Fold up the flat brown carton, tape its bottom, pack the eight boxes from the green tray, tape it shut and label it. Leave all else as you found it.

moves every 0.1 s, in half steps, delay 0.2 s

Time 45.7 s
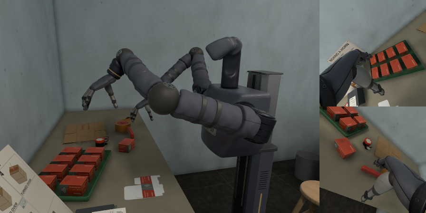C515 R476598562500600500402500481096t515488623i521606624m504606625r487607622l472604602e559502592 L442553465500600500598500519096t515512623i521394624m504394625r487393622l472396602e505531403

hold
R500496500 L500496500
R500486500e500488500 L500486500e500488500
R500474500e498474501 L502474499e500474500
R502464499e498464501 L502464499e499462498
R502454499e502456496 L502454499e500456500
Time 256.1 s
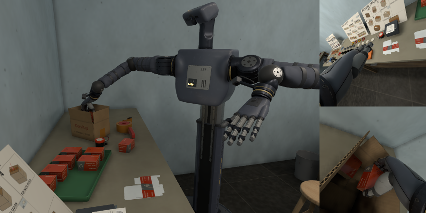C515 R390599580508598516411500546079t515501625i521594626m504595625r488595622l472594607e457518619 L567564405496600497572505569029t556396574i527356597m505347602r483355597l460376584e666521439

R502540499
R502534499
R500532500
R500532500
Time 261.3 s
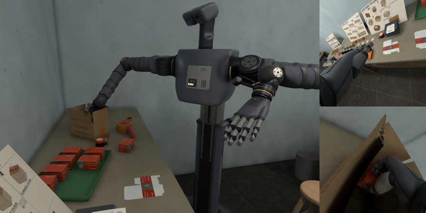C515 R387612582494597523412484545048t515516625i521579627m504578626r487576623l472578610e449518611 L567564405496600497572505569029t556396574i527356597m505347602r483355597l460376584e666521439

R521444488496500493500i500515497m500517498r500518498l501516494e533500532
R514432492492500486500m500509498r500510498e538502538
R506422490492500482500l501502499e532502530
R497416483493500483500
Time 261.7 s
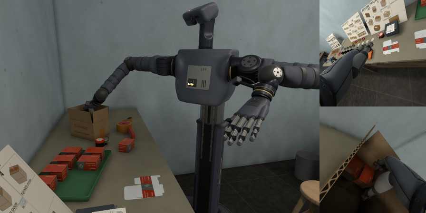C515 R391600579499598520411490545096t515491624i521601626m504602625r487602622l472603603e455518618 L567564405496600497572505569029t556396574i527356597m505347602r483355597l460376584e666521439

R487412473494500490500r500501500
R481410463497500495500
R487424434496498500500
R500448393490494503500
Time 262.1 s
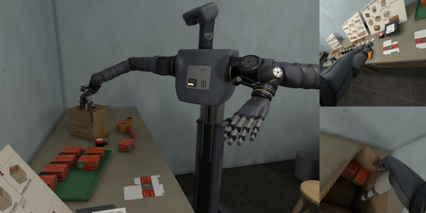C515 R389580574507599516411499545096t515490624i521601626m504604625r487604622l472603603e456518618 L567564405496600497572505569029t556396574i527356597m505347602r483355597l460376584e666521439

R510464367485490506500
R514470357483488507500
R514474357485488506500
R511482357489486504500
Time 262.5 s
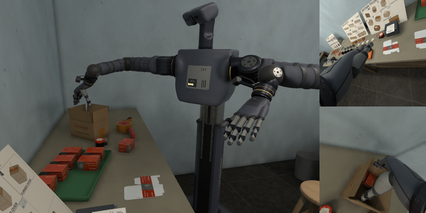C515 R390572551503600508409500540096t515490624i521601626m504604625r487605622l472603603e449518611 L567564405496600497572505569029t556396574i527356597m505347602r483355597l460376584e666521439

R508498359492484502500
R505520358497480502500e449494393 Le499500498
R504540361500480500500e455496387
R505554365500480500500e466504386
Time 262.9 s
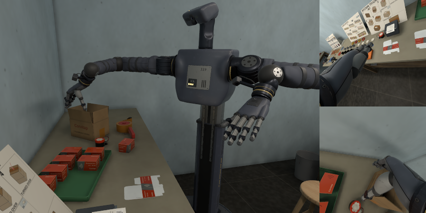C515 R392571515500600501404499528096t515490624i521601626m504604625r487605622l472603603e434517587 L567564405496600496572505569029t556396574i527356597m505347602r483355597l460376584e666521439

R505566370498482501500e477512389
R504570372498482501500
R502570373498482501500
R502570373498484501500
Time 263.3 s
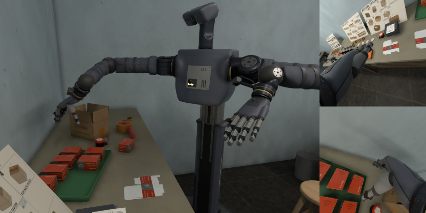C515 R393582489500600501401499515096t515490624i521601626m504604625r487605622l472603603e428518567 L567564405496600496572505569029t556396574i527356597m505347602r483355597l460376584e666521439

R503566371498484501500
R504562368498484501500e530536373
R503546399499488503500e532526400
R501522453499494503500
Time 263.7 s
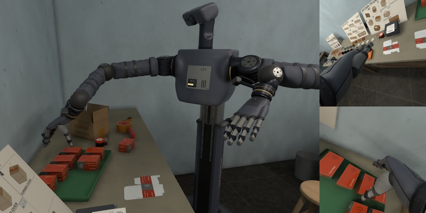C515 R394599456500600501400500501096t515490624i521601626m504604625r487605622l472603603e432527533 L567564405496600496572505569029t556396574i527356597m505347602r483355597l460376584e666521439

R499506494
hold
hold
hold
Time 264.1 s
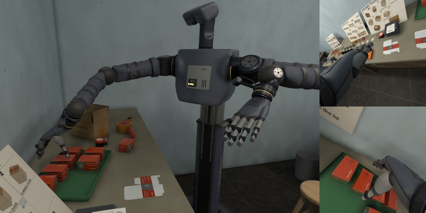C515 R394601450499600500400499499096t515490624i521601626m504604625r487604622l472603603e434529526 L567564405496600497572505569029t556396574i527356597m505347602r483355597l460376584e666520439

hold
hold
R498500501
hold
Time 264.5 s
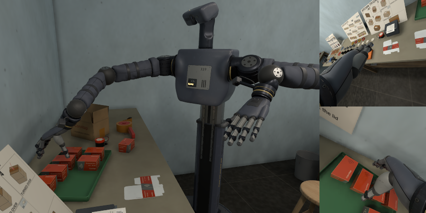C515 R394601450499600500400499499096t515490624i521601626m504604625r487604622l472603603e434529527 L567564405496600497572505569029t556396574i527356597m505347602r483355597l460376584e666521439

hold
hold
R500528500
R499554498501502497500
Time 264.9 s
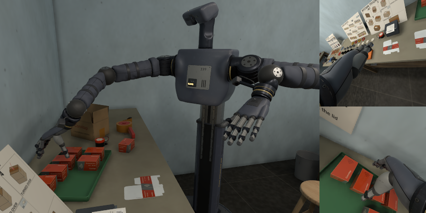C515 R394601450499600500400499499096t515490624i521601626m504604625r487604622l472603603e434529527 L567564405496600497572505569029t556396574i527356597m505347602r483355597l460376584e666520439

R499558498
R497548499
R500540500
R501530502
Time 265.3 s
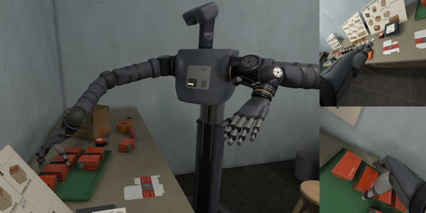C515 R394612450501600501400501499096t515490624i521601626m504604625r487604622l472603603e436534524 L567564405496600497572505569029t556396574i527356597m505347602r483355597l460376584e666520439

R501516502
R500506500
hold
Ri500503499
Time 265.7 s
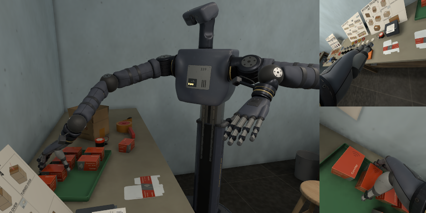C515 R394617450500600501400500500096t515490624i521601626m504604625r487604622l472603603e438538522 L567564405496600497572505569029t556396574i527356597m505347602r483355597l460376584e666520439

hold
hold
R499498503
Ri500501500
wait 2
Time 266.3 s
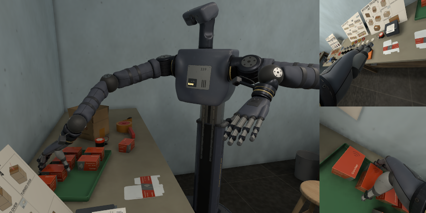C515 R394617450500600501400500500096t515490624i521603625m504604625r487604622l472603603e437537523 L567564405496600497572505569029t556396574i527356597m505347602r483355597l460376584e666520439

Rt500511500i500493500m500491500r500492500l500494503
Rt500513500i500487500m500487500r500488500l500491504
R502502499498500501500t500507500i500493500m500499500r500493500l500495502
Rt500505501m500499500r500495500l500496502
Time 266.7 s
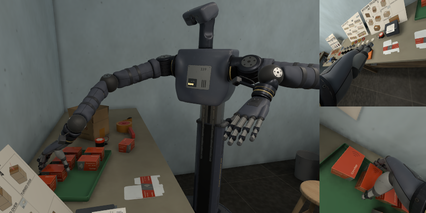C515 R394617450500600501400500500087t515497624i521598626m504598625r487599622l472599605e437537523 L567564405496600497572505569029t556396574i527356597m505347602r483355597l460376584e666521439

Rt500514502i500496501m500498500r500499500
R498494501t500522501i500490501m500494500r500498500
R498472501r500497500
R499446503t500520500i500488501m500493500l500498501e485466514
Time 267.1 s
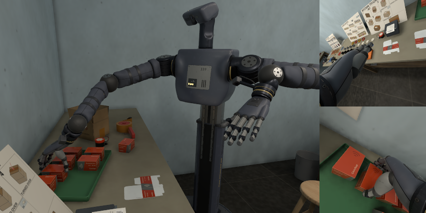C515 R394617450500600500400500499079t516501625i521595625m504596625r487596621l472594608e437537523 L567564405496600497572505569029t556396574i527356597m505347602r483355597l460376584e666521439

R501428513500502500500e479456528
R500422532500504500500r500496501e475456545
R498428564499506498500m500494500e470458571
R495434591501510497500
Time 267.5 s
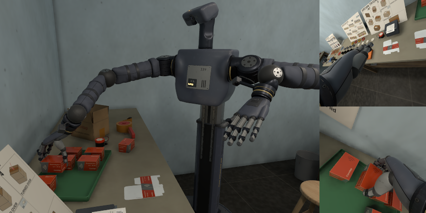C515 R394603453499600499400499501078t516502625i521595625m504595625r487595621l472592608e433529529 L567564405496600497572505569029t556396574i527356597m505347602r483355597l460376584e666521439

R496440609502514499500
R498442615500514500500
R496440616500514500500
R498438615502514499500e502470606
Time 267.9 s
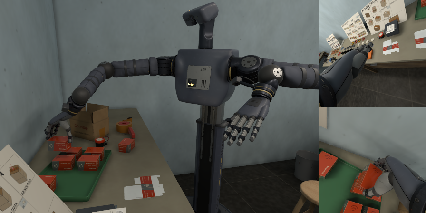C515 R393589475499600499401499510078t516502625i521595625m504595625r487595622l472592608e428522552 L567564405496600497572505569029t556396574i527356597m505347602r483355597l460376584e666521439

R498438615501516497500
R498438615501516497500t499520500r501497500
R495444619502516499500
R495454621502518499500
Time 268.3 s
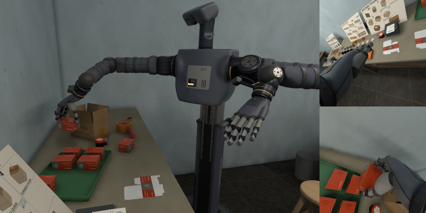C515 R393575500500600499402500521078t516502625i521595625m504595625r487595622l472592608e430517575 L567564405496600497572505569029t556396574i527356597m505347602r483355597l460376584e666521439

R497468625502518499500
R496482628502518499500
R497492629502516499500
R497498629500514500500
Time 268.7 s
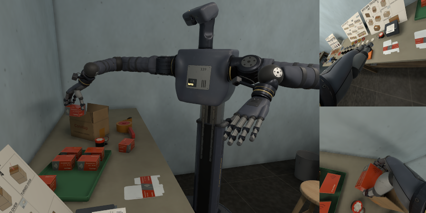C515 R392568524500600499405500532078t515502625i521594625m504595625r488595622l472592608e436517592 L567564405496600497572505569029t556396574i527356597m505347602r483355597l460376584e666521439

R497502629500512500500e571514586 Le501500502
R497504629502510499500e573514578
R497504629502510499500e578512570
R498502619502510499500e574512559
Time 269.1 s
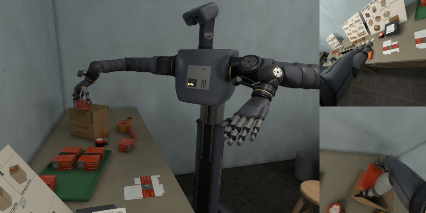C515 R391568557500600499410500543078t515502625i521594625m504595625r488595622l472592608e454519617 L567564405496600497572505569029t556396574i527356597m505347602r483355597l460376584e666521439

R498500573500508500500e545504534
hold
R499500498
hold
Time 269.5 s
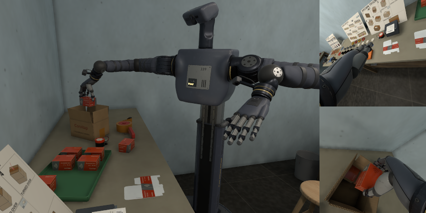C515 R391569574500600499412500547078t515502625i521594625m504595625r488595622l472592608e464520625 L567564405496600496572505569029t556396574i527356597m505347602r483355597l460376584e666520439

hold
hold
R497528502500498500500
R492556498500496500500
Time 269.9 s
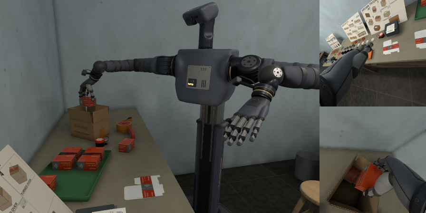C515 R391569573500600500412500548078t515502625i521594625m504595625r488595622l472592608e464520624 L567564405496600497572505569029t556396574i527356597m505347602r483355597l460376584e666521439

R493562488500496500500
R500556477
R509548464498498501500
R515542454
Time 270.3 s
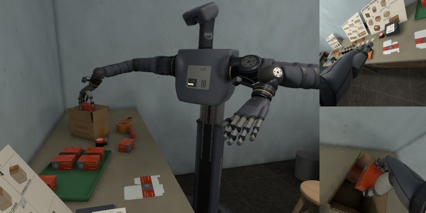C515 R390581571501600500411501546078t515502625i521594625m504595625r488595622l472592608e462519623 L567564405496600497572505569029t556396574i527356597m505347602r483355597l460376584e666521439

R518542455498500497500e471508475
R516548463497500490500
R513554479492500486500
R512556493490500483500
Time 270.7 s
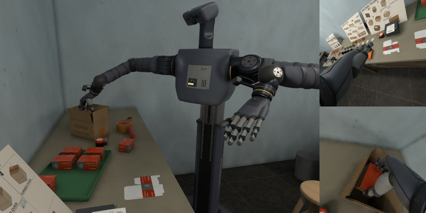C515 R393591561503600498411504545078t515502625i521594625m504595625r488595622l472592608e455520618 L567564405496600497572505569029t556396574i527356597m505347602r483355597l460376584e666520439

R508548498492500486500
R503540498495500491500
R502534499
R502528499
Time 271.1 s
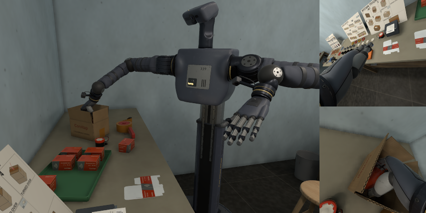C515 R395603560513599492412515544078t515502625i521594625m504595625r488595622l472592608e452519615 L567564405496600497572505569029t556396574i527356597m505347602r483355597l460376584e666520439

R502526499502500503500t501519500i499488501r500497500
R503526501504500507500
R502524499509500516500
R503522498511500523500
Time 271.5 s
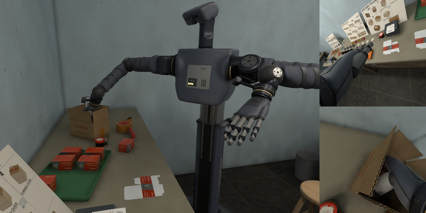C515 R395608560512599493412514545078t516502625i521594625m504595625r488595622l472592608e451519613 L567564405496600497572505569029t556396574i527356597m505347602r483355597l460376584e666520439

R503514498508500518500
hold
hold
hold
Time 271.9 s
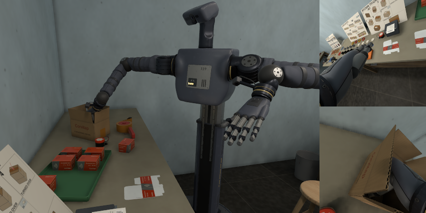C515 R396612560500600499411501545078t516502625i521594625m504595625r487595622l472592608e448519610 L567564405496600497572505569029t556396574i527356597m505347602r483355597l460376584e666520439

R498500501500500500500t499520499m501495500r500496500
hold
R500500500
hold
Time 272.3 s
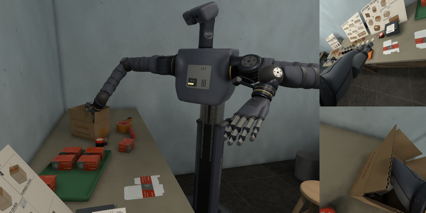C515 R395612560501600498411501545078t516501624i521594625m504595625r487594621l472592608e448519610 L567564405496600497572505569029t556396574i527356597m505347602r483355597l460376584e666520439

R500500500500500500500
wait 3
Rt499519500i500489501
Rt499509500i500495500m500498500r500498500
Rt500499500i500501500m500501500r500501500
Rt500499500i500502500m500502500r500502500l500502499
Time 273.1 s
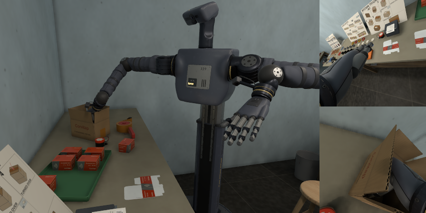C515 R395612560501600498411502545078t516501624i521594625m504595625r487594621l472592608e448519610 L567564405496600497572505569029t556396574i527356597m505347602r483355597l460376584e666520439

Rt500498500i500503500m500503500r500503500l500503499
Rt500497500i500503500m500504500r500504500l500504498
Ri500503500
Rt500497500i500501500l500505498
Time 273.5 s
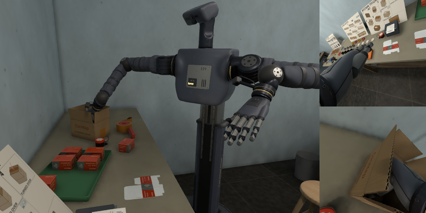C515 R395612560501600498411502545084t516498624i521597625m504597625r487597621l472592608e448519610 L567564405496600497572505569029t556396574i527356597m505347602r483355597l460376584e666520439

Rm500499500l499507497
Rm500499500
hold
hold
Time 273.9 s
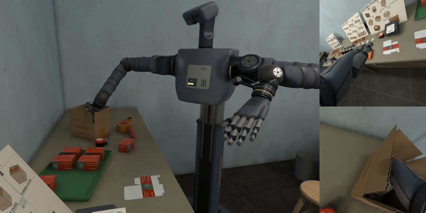C515 R395612560501600498411502545089t515495624i521599625m504599625r487600621l472598606e448519610 L567564405496600497572505569029t556396574i527356597m505347602r483355597l460376584e666520439

R498480501504502502500t500496500i500504500m500504500r500504500l500503498
R494458506505502504500t500495500m500505500r500505500l500504498
R486444508i500503499
R481438511501500502500
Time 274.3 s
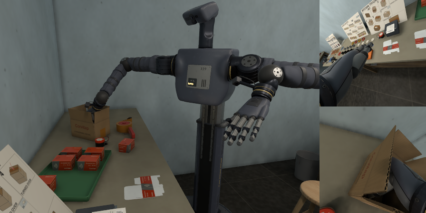C515 R395610560501600499411501545092t515493624i521601625m504600625r487601621l472599605e448519610 L567564405496600497572505569029t556396574i527356597m505347602r483355597l460376584e666520439

R477432511
R474430515
R476426523e525504523
R485424534e532508527
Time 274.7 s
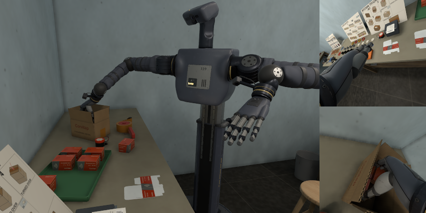C515 R390595562499600501411499545096t516490624i521599626m504604625r487604621l472603603e454518616 L567564405496600497572505569029t556396574i527356597m505347602r483355597l460376584e666520439

R498422545e544510535
R510426541503500501500
R514448473508498498500
R513472395512498493500
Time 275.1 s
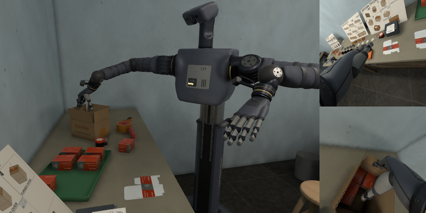C515 R388580569499600501411499546096t516490624i521599626m504604625r487604621l472603603e460520622 L567564405496600497572505569029t556396574i527356597m505347602r483355597l460376584e666520439

R510482355516498491500
R510484351517498493500
R507484357513496495500
R503488362510494494500
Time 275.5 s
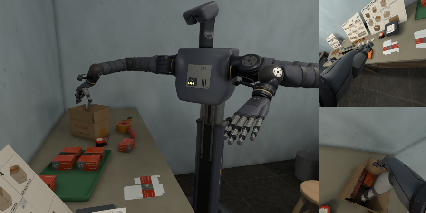C515 R391571553503600508410499544096t515490624i521599626m504604625r487604621l472603603e449518611 L567564405496600496572505569029t556396574i527356597m505347602r483355597l460376584e666520439

R497506365507492496500
R496526366502486499500
R514548374500480500500e472504396
R537564386500476500500e483508408
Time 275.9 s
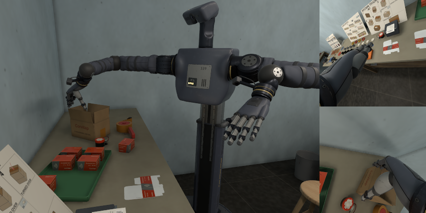C515 R392570519506598517408499539096t515490624i521599626m504604625r487604621l472603603e430516576 L567564405496600496572505569029t556396574i527356597m505347602r483355597l460376584e666520439

R555570396498474501500e491518417
R564572400498474501500e496526419
R572570402498476501500e502528416
R579566405498476501500e508530414
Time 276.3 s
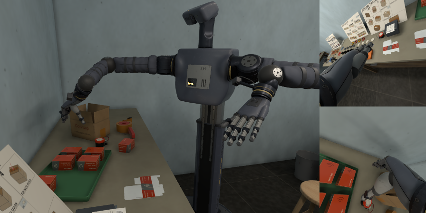C515 R400585494503598518402499522096t515490624i521599626m504604625r487604621l472603603e428519556 L567564405496600497572505569029t556396574i527356597m505347602r483355597l460376584e666520439

R585562408500476500500e514532413
R584554418500480500500e519530417
R552532451497488499500
R516510484
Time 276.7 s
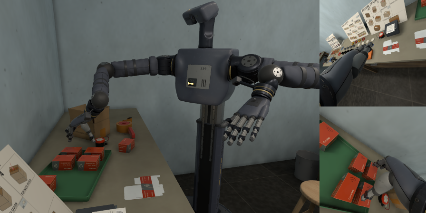C515 R418599473499598519400498504096t515490624i521599626m504604625r487604621l472603603e431526536 L567564405496600496572505569029t556396574i527356597m505347602r483355597l460376584e666520439

hold
R498498504500500500500
hold
R502504499
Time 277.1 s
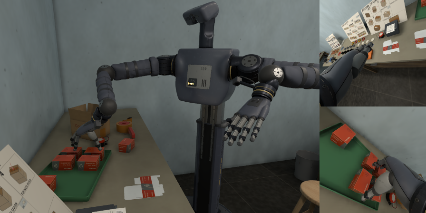C515 R422602469499598518400498501096t515490624i521599626m504604625r487604621l472603603e431527534 L567564405496600497572505569029t556396574i527356597m505347602r483355597l460376584e666520439

R500528500
R498552504499502498500
R498554504
R499546503499500498500
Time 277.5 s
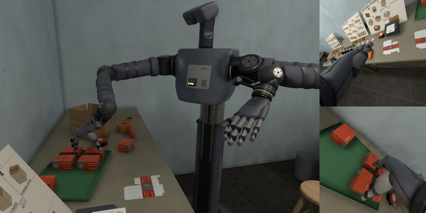C515 R422606469499598518400499501096t515490624i521599626m504604625r487604621l472603603e432530534 L567564405496600497572505569029t556396574i527356597m505347602r483355597l460376584e666520439

R498540501
R500532500
R502518499e503504494
Re500494496
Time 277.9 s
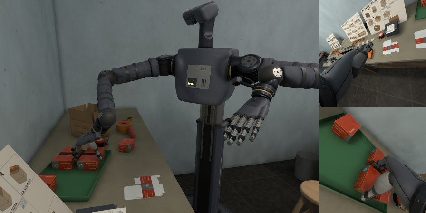C515 R422616469500598518400500501096t515490624i521599626m504604625r487604621l472603603e433535533 L567564405496600497572505569029t556396574i527356597m505347602r483355597l460376584e666520439

hold
hold
hold
R499500503t500507501i500500499m500494500r500494500l500496502
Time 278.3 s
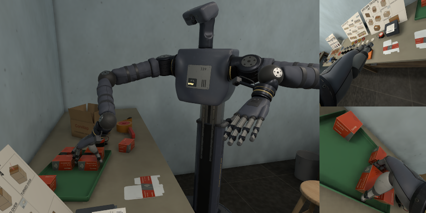C515 R422617469500598517400500501096t515490624i521600626m504604625r487604621l472603603e433534532 L567564405496600497572505569029t556396574i527356597m505347602r483355597l460376584e666520439

Rt500514501i500493499m500487500r500487500l501491504
Rm500488500
Rt499501500i500504499m500502500r500499500l500499501
Rt499508502i500503501m500503500
R500494500t500517503i500497502m500499501
